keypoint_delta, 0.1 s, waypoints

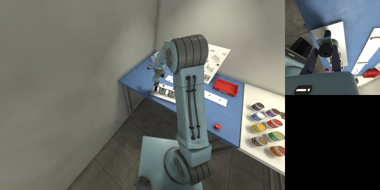R 121 523 544, 2 100 -1, 46 0 89, 39. Camera 637, 0 79 61, 100 0 0

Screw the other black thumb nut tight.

R500473500499500497503500505
